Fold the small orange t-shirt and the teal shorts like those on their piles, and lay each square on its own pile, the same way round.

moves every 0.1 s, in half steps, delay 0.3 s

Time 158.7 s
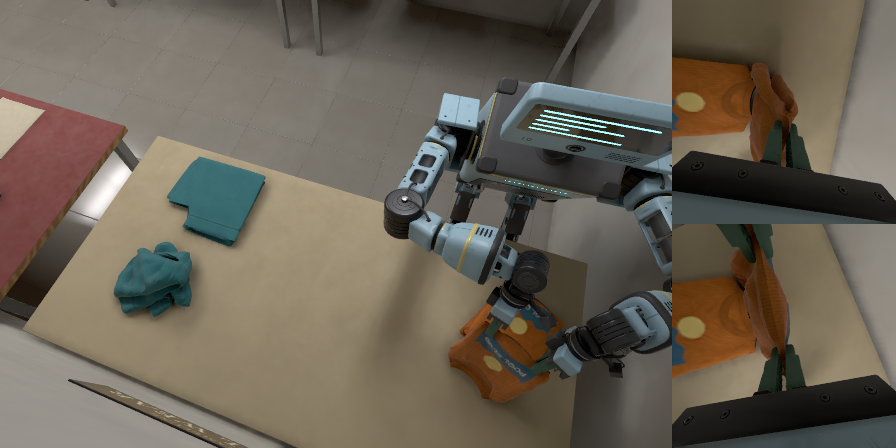C563 R583760302482590460437458434007e530723366 L605760281461590479437458435007e695732319

hold
hold
L500500498
R500500500 L498500498 B500499502
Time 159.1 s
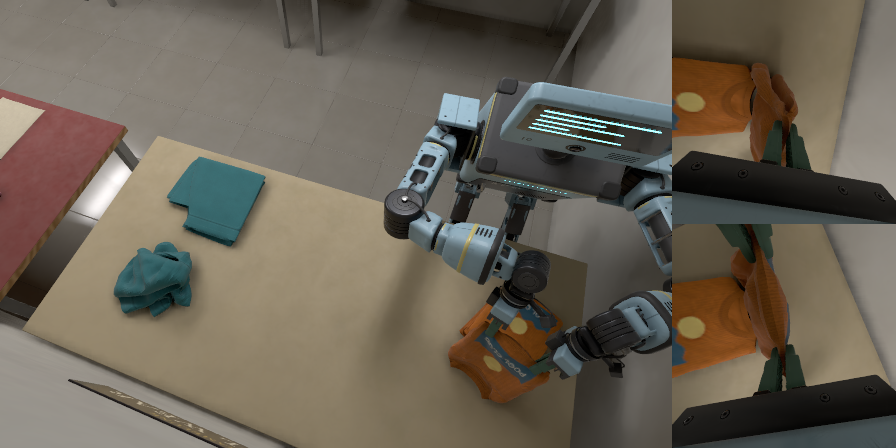C563 R583760302482590460437458434007e530723366 L605760281461590479437458435007e695732319

R496500500500502500500 L496500500500502500500 B500498504
R494500502500504500500 L494500500500504500500 B499496506
R494500502500504500500 L490500500500504500500 B499495507
R492498504500504500500 L488500502500504500500 B500495509
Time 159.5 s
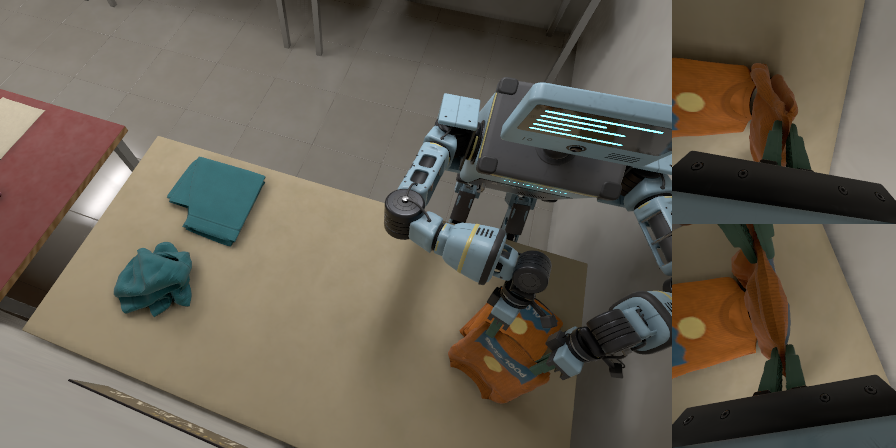C563 R583760302482590460438458434007e530723366 L605760280461590479437458435007e695732320

R488498504500504500500 L488500500500504500500 B500494510
R490500502500506500500 L488500498500504500500 B499493512
R488500504498506500500 L484500500500506500500 B499493513
R486500506498506500500 L482498502500508500500 B499492515
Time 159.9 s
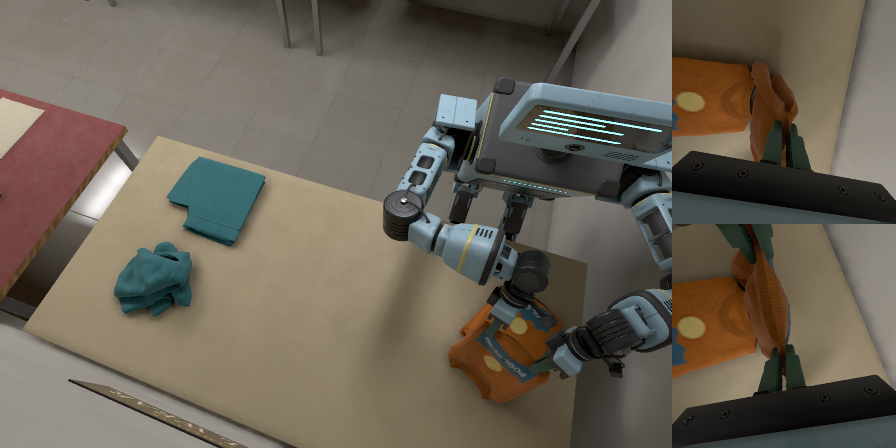C563 R583760302482590460437458434007e529723365 L605760281461590479437458435007e694733321

R486500504500506500500 L482500500500506500500 B499491516
R484500504500508500500 L480500498498506500500 B499490517
R484500506500508500500 L476500500498508500500 B499490518
R484500506500508500500 L476500500500508500500 B499489520
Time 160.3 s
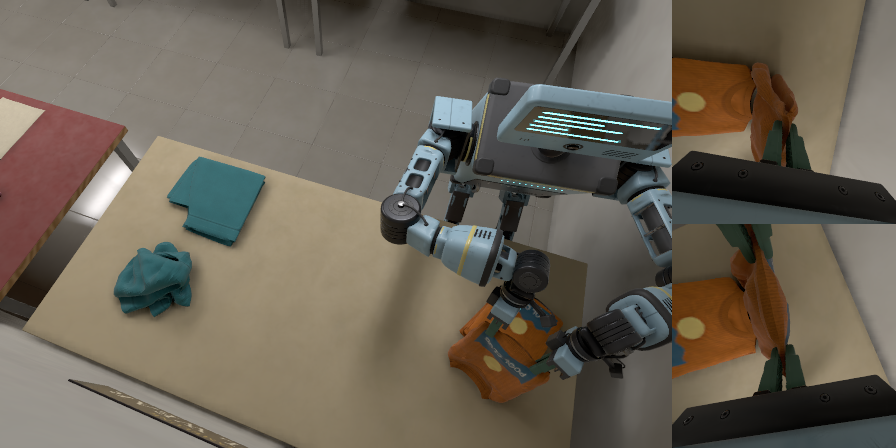C563 R583760302481590460437458434007e528723363 L605760281461590480437458435007e692732325

R482500506500510500500 L476500500500508500500 B499488521
R480500506500510500500 L476500498500508500500 B499488521
R480500506500508500500 L474498500500510500500 B498488521
R482498506500508500500 L476498500500510500500 B498487522
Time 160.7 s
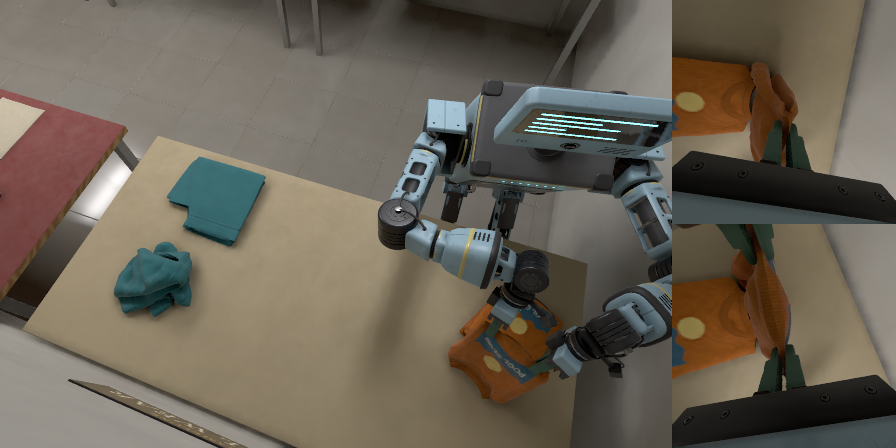C563 R583760302481590460437458434007e526723359 L605760280461590479437458435007e690732330

R482498508500510500500 L474500502500510500500 B499487523
R480500508500510500500 L472500500500510500500 B499487524
R480502506500510500500 L472502498500510500500 B499487524
R480500506500510500500 L474500500500510500500 B499486524
